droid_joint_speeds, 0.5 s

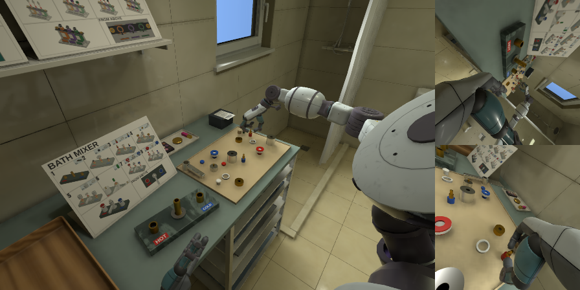R joints 113 64 -74 65 110 -66 -49, 842 -572 837, -1 0 -100, 73 68 0, 12, tips 24 35 133, 26 81 135, 9 54 92. L joints 26 28 21 137 108 -71 114, 503 178 972, 7 -85 52, -45 44 78, 119, tips 21 14 152, 30 -130 154, 6 -130 154. Torso joints 288. Base. Camera 236 388 1504, 56 -61 -56, -75 -67 -1

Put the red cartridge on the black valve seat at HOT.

[-0.02, 0.00, 0.00, 0.00, 0.00, 0.01, -0.01, 0.92, 0.000, 0.005, 0.000, 0.001, -0.007, -0.001, 0.000, 0.000, 0.000, 0.00, 0.00, 0.00, 0.00, 0.00, 0.00, 0.00, 0.00, 0.000, 0.000, 0.000, 0.000, 0.000, 0.000, 0.000, 0.000, 0.000, 0.000, 0.000, 0.000, 0.000]
